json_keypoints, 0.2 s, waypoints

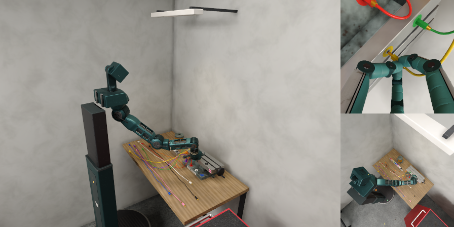R 573 -341 985, 75 31 -58, 53 22 82, 0, tips 0 1 144, 10 6 150, -9 5 150. Base. Camera -559 -1320 1940, 59 71 -37, 77 -64 2
{"arm": {"points": [482.5, -378.6, 1054.5, 567.5, -343.4, 976.9, 578.2, -338.9, 993.2], "thumb": [0.0, 1.4, 144.0], "index": [9.6, 5.5, 150.2], "middle": [-9.2, 5.3, 150.4]}, "base": [0.0, 0.0, 0.000]}

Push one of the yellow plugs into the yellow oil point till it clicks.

{"arm": {"points": [482.6, -379.5, 1045.7, 556.0, -349.2, 950.3, 589.9, -335.1, 1001.9], "thumb": [0.0, 20.7, 127.1], "index": [-29.2, -16.3, 108.9], "middle": [30.1, -17.8, 107.0]}, "base": [-0.4, 0.0, 0.000]}
